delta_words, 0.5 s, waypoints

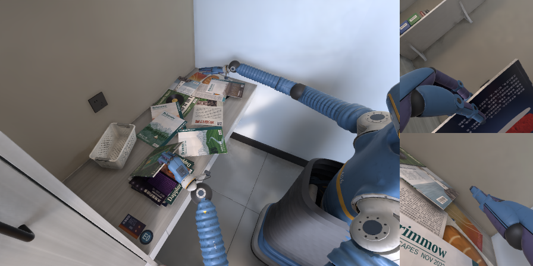R 86 847 1350, -36 92 17, -82 -40 41, 31, tips 62 120 84, 27 161 111, 4 172 117, -18 160 116. L -164 706 481, -68 43 60, 32 90 -29, 1, tips 20 -29 146, 22 -45 141, 6 -44 139, -11 -44 136. Camera 1643, -1 74 67, 100 1 0

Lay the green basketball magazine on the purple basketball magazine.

R left 1 down 1 tipaway 0 close 1t500500500i500499501m500499500r500503495 L right 38 down 90 near 26 tipaway 6 tipleft 7 close 1t502460492i494529480m498513491r500501500
